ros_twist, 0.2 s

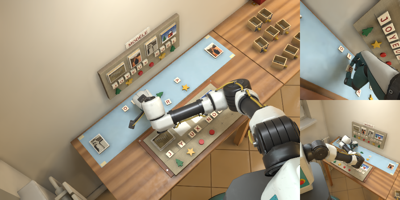R 337 -580 30, -18 -10 -98, 48 -88 1, 10, tips 18 29 107, 18 63 108, 6 43 67, -10 40 59, -21 41 54. Base. Camera 342 76 1298, -2 -48 -88, -98 20 -8

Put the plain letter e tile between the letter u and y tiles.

twist: {linear: {x: -0.134, y: 0.160, z: 0.073}, angular: {x: -0.01, y: -0.01, z: 0.04}}
gripper: {position: 0.000}
thumb: {thumb_x: 0.000, thumb_y: 0.000, thumb_z: 0.000}
index: {index_x: 0.000, index_y: 0.000, index_z: 0.000}
middle: {middle_x: 0.000, middle_y: 0.000, middle_z: 0.000}
ring: {ring_x: 0.000, ring_y: 0.000, ring_z: 0.000}
little: {little_x: 0.000, little_y: 0.000, little_z: 0.000}
cmd_vel: {linear: {x: 0.000, y: 0.000}, angular: {z: 0.00}}
